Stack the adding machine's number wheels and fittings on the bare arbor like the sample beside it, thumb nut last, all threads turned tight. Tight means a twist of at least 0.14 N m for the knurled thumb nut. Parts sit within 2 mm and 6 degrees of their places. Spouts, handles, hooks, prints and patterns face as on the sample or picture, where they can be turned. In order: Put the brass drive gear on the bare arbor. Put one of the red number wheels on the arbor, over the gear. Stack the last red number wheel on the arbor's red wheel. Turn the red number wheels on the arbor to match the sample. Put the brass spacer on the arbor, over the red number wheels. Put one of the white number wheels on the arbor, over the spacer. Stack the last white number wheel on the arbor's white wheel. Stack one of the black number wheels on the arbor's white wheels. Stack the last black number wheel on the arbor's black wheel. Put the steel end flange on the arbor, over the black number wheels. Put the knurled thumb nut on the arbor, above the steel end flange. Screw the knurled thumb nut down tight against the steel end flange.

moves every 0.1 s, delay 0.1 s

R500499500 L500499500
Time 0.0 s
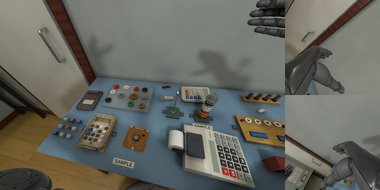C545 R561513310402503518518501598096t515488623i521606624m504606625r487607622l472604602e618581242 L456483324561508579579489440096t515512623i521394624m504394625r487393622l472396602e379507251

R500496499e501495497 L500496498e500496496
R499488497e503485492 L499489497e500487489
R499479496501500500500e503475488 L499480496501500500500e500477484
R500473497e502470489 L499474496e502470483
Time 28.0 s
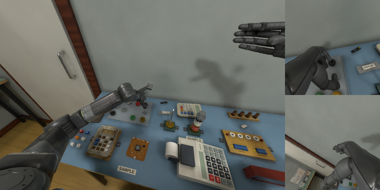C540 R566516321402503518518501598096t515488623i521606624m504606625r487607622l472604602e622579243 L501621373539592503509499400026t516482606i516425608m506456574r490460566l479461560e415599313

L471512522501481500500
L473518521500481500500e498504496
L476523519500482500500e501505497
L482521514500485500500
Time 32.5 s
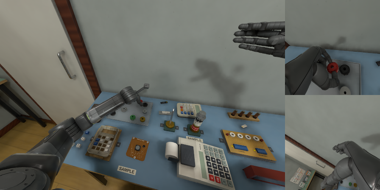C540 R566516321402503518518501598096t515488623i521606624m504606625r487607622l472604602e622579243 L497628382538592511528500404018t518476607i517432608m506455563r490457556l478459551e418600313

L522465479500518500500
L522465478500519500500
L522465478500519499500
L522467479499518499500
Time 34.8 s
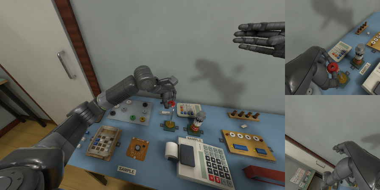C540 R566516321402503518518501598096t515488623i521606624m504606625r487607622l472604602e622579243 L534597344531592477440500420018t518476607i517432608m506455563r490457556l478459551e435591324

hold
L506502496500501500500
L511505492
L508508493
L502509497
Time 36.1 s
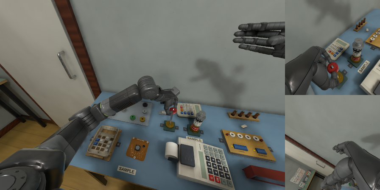C540 R566516321402503518518501598096t515488623i521606624m504606625r487607622l472604602e622579244 L538607342531592476439500420017t516476607i517432608m506455563r490457556l478459551e436596322

L499511500
L499524500
L499535500
L499539500500501500500t499489495i503514494
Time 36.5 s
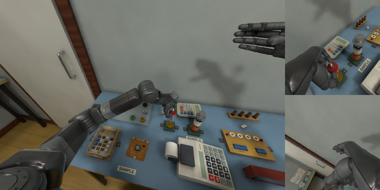C540 R566516321402503518518501598096t515488623i521606624m504606625r487607622l472604602e622579244 L538616342531592476439500420017t516476607i517432608m506455563r490457556l478459551e435600319

L498540500e493513489
L499536500e494512490
L499528500e496510492
L499519500
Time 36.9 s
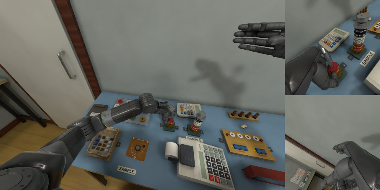C540 R566516321402503518518501598096t515488623i521606624m504606625r487607622l472604602e622579244 L538631342531592476439500421017t516476607i518432609m506455563r490457556l478459551e433605315

L499510499
Lt499491496i501511495
Lt500497499i500504499
Lt500501500i500499500
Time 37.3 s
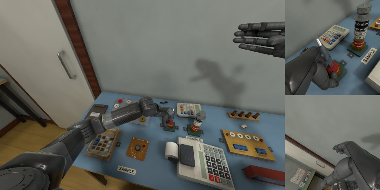C540 R566516321402503518518501598096t515488623i521606624m504606625r487607622l472604602e622579244 L538634342531592476439500421017t516476607i518433609m506455563r490457556l478459551e432606314

Lt500502500i500498500
Lt500503500i500497500
Lt500503500i500497500
Lt500504500i499494500m500501505r500502504l500500503
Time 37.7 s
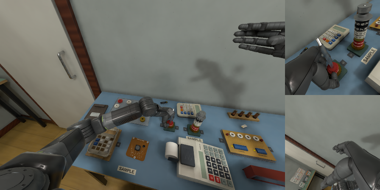C540 R566516321402503518518501598096t515488623i521606624m504606625r487607622l472604602e622579244 L538634342531592476439500421022t516479607i518430609m506455563r490457556l478459551e432606314

Lt500502499i499496499m500502507l500501503
Lm500501507r500502506l501502505
Lm500500506r500500504l500501503
Lr500500504
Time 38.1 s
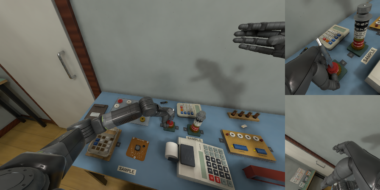C540 R566516321402503518518501598096t515488623i521606624m504606625r487607622l472604602e622579244 L538634342531592476439500421025t516481606i517426608m506457571r490459562l478460556e432606314

L499499500m500500503l500500502
Lr500500502
Lr500500502
Ll500500502
L498497500r500501501
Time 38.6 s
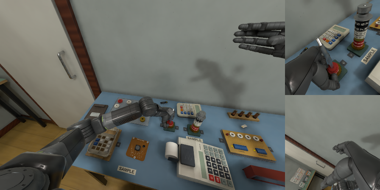C540 R566516321402503518518501598096t515488623i521606624m504606625r487607622l472604602e622579244 L538634342531592476439500421025t516481606i517426608m506457574r490459566l478460559e432606314

L492491504l501500501
L486483509i499499500
L479477509500496500500
L474474508500491500500
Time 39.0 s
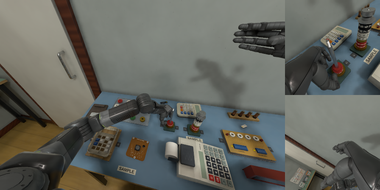C540 R566516321402503518518501598096t515488623i521606624m504606625r487607622l472604602e622579243 L532628345531592477440500420025t516481606i516425608m506457574r490460566l479460559e428603315

L467478505500487500500
L462484504500485500500
L460491503500483501500
L462495503500482501500
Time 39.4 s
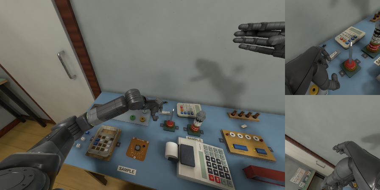C540 R566516321402503518518501598096t515488623i521606624m504606625r487607622l472604602e622579244 L518621348535592484459500409025t516481606i516425608m506457574r490460566l479460559e417601313

L461497503500482501500
L458498504500482501500e470492487
L456499504500482501500e469489486
L456500504500482501500
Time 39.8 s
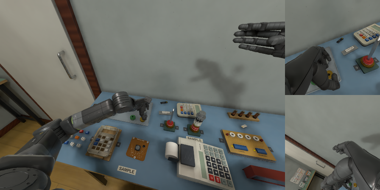C540 R566516321402503518518501598096t515488623i521606624m504606625r487607622l472604602e622579244 L500621350537593494485500401025t516481606i516425608m506457574r490460566l479460559e405598307

L456499504500482501500
L456499503500482501500
L456499504500482501500
L456499504500482501500
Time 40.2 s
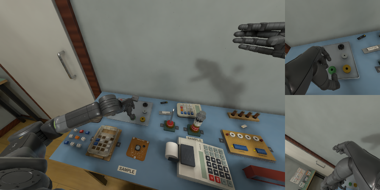C540 R566516321402503518518501598096t515488623i521606624m504606625r487607622l472604602e623579244 L479621353536593505515500401025t516481606i516425608m506457574r490460566l479460559e393593300

L456499504499482501500
L457500504499481501500
L458500504500481501500e481478488
L460500504500482501500
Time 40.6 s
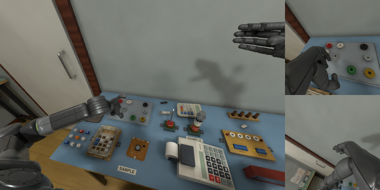C540 R566516321402503518518501598096t515488623i521606624m504606625r487607622l472604602e623579244 L461621356533593515541500409025t516481606i516425608m506457574r490460566l479460559e384585294

L463502503500482501500
L465506503500482501500
L465512504500483501500
L465518504500484501500
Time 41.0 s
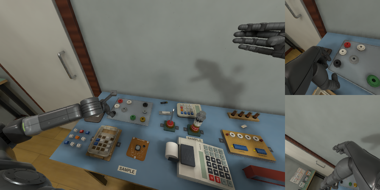C540 R566516321402503518518501598096t515488623i521606624m504606625r487607622l472604602e623579244 L448624358528594521561500421025t516481606i516425608m506457574r490460566l479460559e379578290

L472519502500487501500
L482515501500491501500
L491508500499495501500
L498502500499498500500
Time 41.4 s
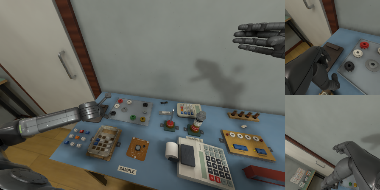C540 R566516321402503518518501598096t515488623i521606624m504606625r487607622l472604602e623579244 L439631359524594525572500430025t516481606i516425608m506457574r490460566l479460559e378577289

L501499500
hold
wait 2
L501499499
L502499499
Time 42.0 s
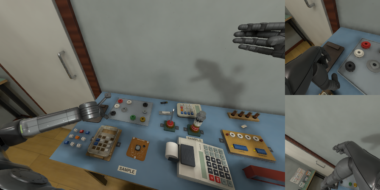C540 R566516321402503518518501598096t515488623i521606624m504606625r487607622l472604602e623579244 L439631359524594524572499430025t516481606i516425608m506457574r490460566l479460559e378577289

hold
hold
hold
L501495503501504500500
L502492507501509500500
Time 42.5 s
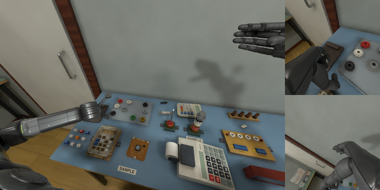C540 R566516321402503518518501598096t515488623i521606624m504606625r487607622l472604602e623579244 L439631359524594524571499430025t516481606i516425608m506457574r490460566l479460559e378577289

L503489510500514500500
L504488512500517499500
L505487514500518499500
L505488515500518499500
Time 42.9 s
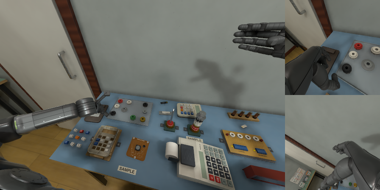C540 R566516321402503518518501598096t515488623i521606624m504606625r487607622l472604602e623579244 L441626364530594518552499415025t516481606i516425608m506457574r490460566l479460559e376570288

L506489515501518499500
L506490516501519499500
L506492518501519500500
L506493519500518500500
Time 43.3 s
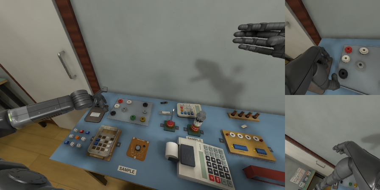C540 R566516321402503518518501598096t515488623i521606624m504606625r487607622l472604602e623579244 L443623370534593510530499405025t516481606i516425608m506457574r490460566l479460559e376568289

L507495519500518499500
L507496519501519499500
L507499519501519499500
L507500519500518500500
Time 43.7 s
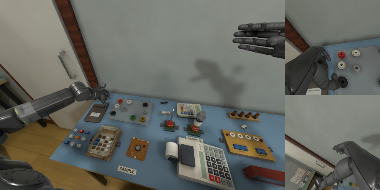C540 R566516321402503518518501598096t515488623i521606624m504606625r487607622l472604602e623579244 L446621378537593501504499400025t516481606i516425608m506457574r490460566l479460559e380575293

L507501518500518500500
L507502517501519500500
L506504517501519499500
L507506517500519499500
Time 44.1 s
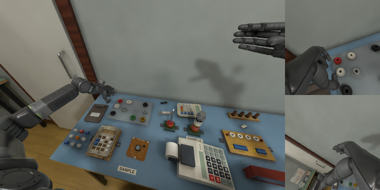C540 R566516321402503518518501598096t515488623i521606624m504606625r487607622l472604602e623579244 L449622386537593490477499403025t516481606i516425608m506457574r490460566l479460559e388583300

L507508516500518500500
L507510516501519500500
L506511515501519500500
L506512514500519500500
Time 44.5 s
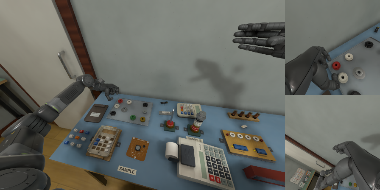C540 R566516321402503518518501598096t515488623i521606624m504606625r487607622l472604602e623579243 L452626393534592480451500413025t516481606i516425608m506457574r490460566l479460559e400588310

L505512514500518500500
L505512513501517500500
L504510510501513500500
L503507506500510500500
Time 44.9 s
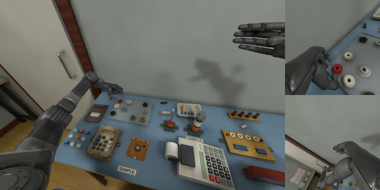C540 R566516321402503518518501598096t515488623i521606624m504606625r487607622l472604602e623579243 L454632398529592472430500428025t516481606i516425608m506457574r490460566l479460559e416586320

hold
L500500500501502501500
L499499499
hold
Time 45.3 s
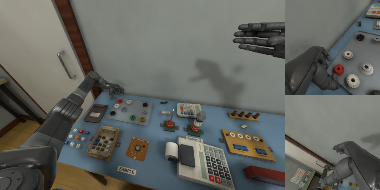C540 R566516321402503518518501598096t515488623i521606624m504606625r487607622l472604602e623579243 L455634399526592470426500433025t516481606i516425608m506457574r490460566l479460559e420584323

hold
L504503495
L507508491
L507511490
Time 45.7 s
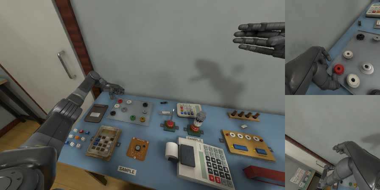C540 R566516321402503518518501598096t515488623i521606624m504606625r487607622l472604602e623579243 L456635398526592471426500433025t516481606i516425608m506457574r490460566l479460559e419587321

L504511493
L502510496
L501509498
L500505499
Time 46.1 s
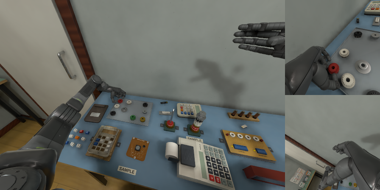C540 R566516321402503518518501598096t515488623i521606624m504606625r487607622l472604602e623579243 L457640396526592471426500433025t516481606i516425608m506457574r490460566l479460559e418590320

L500501499
hold
Lt500498500i500503500
Lt501492500i501509500
Lt501491501i501506500
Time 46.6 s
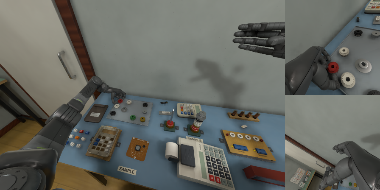C540 R566516321402503518518501598096t515488623i521606624m504606625r487607622l472604602e623579243 L457641396526592471426500433021t516478606i517429608m506457574r490460566l479460559e419590320

Lt500497499i500503498m500500499r500500499
Lt500498499i500503498m500500497r500500497l500500498
Lt500496498i501505498
Lt501495499i501505499m500500497r500500497l500500498
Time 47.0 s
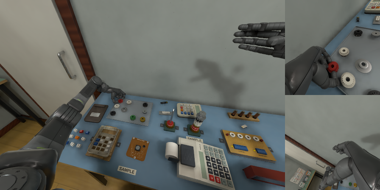C540 R566516321402503518518501598096t515488623i521606624m504606625r487607622l472604602e623579243 L457641396526592471426500433017t516476606i517431607m506457572r490460564l479460558e419590320

Lt501493498i501506498m500500497l500500498
Lt501492498i501507498m500500497r500499498l500500498
Lt501492497i501508497r500499498l500499498
Lt501491497i501509497m500499498r500499498l500499498
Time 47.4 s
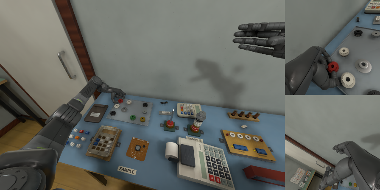C540 R566516321402503518518501598096t515488623i521606624m504606625r487607622l472604602e623579243 L457641396526592471426500433016t517475606i517431607m506457568r490459561l478460555e419590320

Lt501490497i501510497m500499498r500499498
hold
Lt501489496i502511496m500500498r500499498l500500499
hold
L501498499t501487495i502512495l500500499
L502492498500499500500
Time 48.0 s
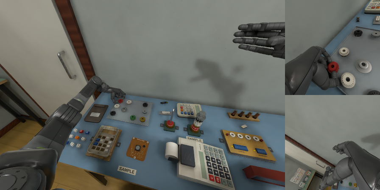C540 R566516321402503518518501598096t515488623i521606624m504606625r487607622l472604602e623579243 L457641396526592471426500433017t516475607i517431608m506456565r490458558l478459553e419590320

L504483496500497500500t502486495i502513495m500499499r499499499l500499499
L508477492500492500500e476501488
L515473487500487500500t502485494i502514494m500499498r500499498l500499499
L521471482500483500500
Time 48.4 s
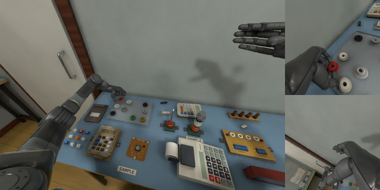C540 R566516321402503518518501598096t515488623i521606624m504606625r487607622l472604602e623579243 L461632393529592474434499425017t516475607i517431608m506455564r490457557l478458552e409590315

L524469480500481499500
L526468480500481499500
L526467480500481499500
L526468480499480499500
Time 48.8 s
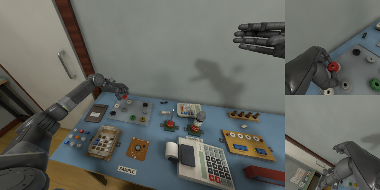C540 R566516321402503518518501598096t515488623i521606624m504606625r487607622l472604602e623579243 L471620386535592483457500410017t516475607i517431608m506455563r490457556l478458551e399588309

L526468479499480499500
L526468479500480500500
L526469480500480500500
L527472479499480499500
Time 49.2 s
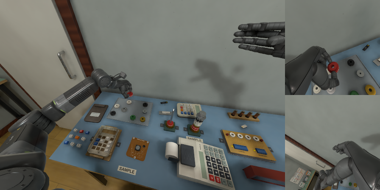C540 R566516321402503518518501598096t515488623i521606624m504606625r487607622l472604602e623579244 L482607378539592494484500401017t516475607i517431608m506455563r490457556l478458551e399586310

L528476478499480499500
L530480477500480500500
L531484477500481500500
L532489475500481500500
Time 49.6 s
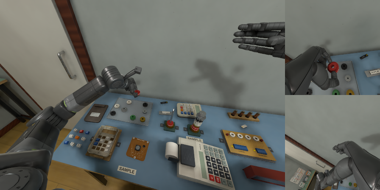C540 R566516321402503518518501598096t515488623i521606624m504606625r487607622l472604602e622579244 L496598368539592507517500401017t516475607i517431608m506455563r490457556l478458551e411588317

L533493474499480500500e546505520
L535496474499480500500
L535498474500481500500e554501516
L533499475500483500500e542478519
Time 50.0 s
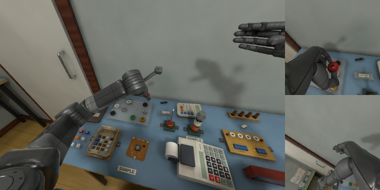C540 R566516321402503518518501598096t515488623i521606624m504606625r487607622l472604602e622579243 L508597359537592516541500409017t516475607i517431608m506455563r490457556l478458551e432590324

L529498477500485500500e528447524
L527499479499484500500e528429524
L529500477499482500500e541426517
L532500475499481500500e554433507
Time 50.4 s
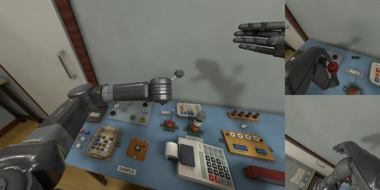C540 R566516321402503518518501598096t515488623i521606624m504606625r487607622l472604602e622579243 L521597349532592524561500421017t516475607i517431608m506455563r490457556l478458551e446565333

L534498474499481500500e558445498
L531498476499482500500e556460491
L524498481500485500500e545472489
L515499488500490500500e530485491
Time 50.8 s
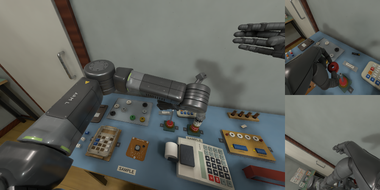C540 R566517321402503518518501598096t515488623i521606624m504606625r487607622l472604602e622579244 L533597340524592532580500439017t516475607i517431608m506455563r490457556l478458551e468546330

L505499494
hold
hold
hold
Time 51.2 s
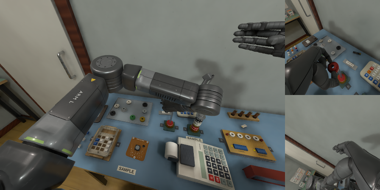C540 R566516321402503518518501598096t515488623i521606624m504606625r487607622l472604602e622579244 L535597339523592532582500443017t516475607i517431608m506455563r490457556l478458551e472545329

L500499499
hold
L502502504e504495498
L505506510500499500500e506493497
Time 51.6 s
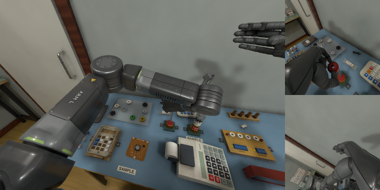C540 R566516321402503518518501598096t515488623i521606624m504606625r487607622l472604602e622579244 L536597339523592532582500442017t516475607i517431608m506455563r490457556l478458551e472544329

L505508509e507495497
L501509503
L499510500
L498511499
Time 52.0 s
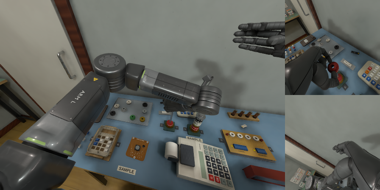C540 R566516321402503518518501598096t515488623i521606624m504606625r487607622l472604602e622579244 L537601342522592533582500443017t516475607i517431608m506455563r490457556l478458551e474544328

L498512499
L499512499
L499508499t502485493i502513495l501500499
L499503499
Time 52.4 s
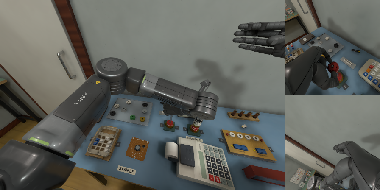C540 R566516321402503518518501598096t515488623i521606624m504606625r487607622l472604602e622579244 L537606341522592533582500443017t516475607i517431608m506455563r490457556l478458551e474547328

hold
hold
hold
hold
